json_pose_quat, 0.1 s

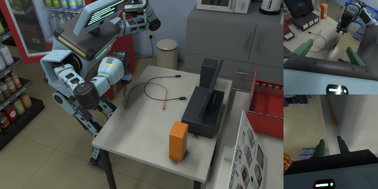R 360 -183 96, 0 -28 -96, 99 15 -4, 42. L 308 177 340, 40 -76 -50, -88 -47 0, 110. Base. Camera 953 -1097 979, -35 69 -64, 91 40 -6
{"right": {"position": [0.360, -0.183, 0.096], "rotation": [0.091, 0.642, 0.754, -0.107], "gripper": 0.042}, "left": {"position": [0.308, 0.177, 0.340], "rotation": [0.257, 0.742, -0.448, 0.426], "gripper": 0.110}, "base": [0.000, 0.000, 0.000]}

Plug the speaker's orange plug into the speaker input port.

{"right": {"position": [0.368, -0.169, 0.076], "rotation": [0.149, 0.615, 0.763, -0.132]}}
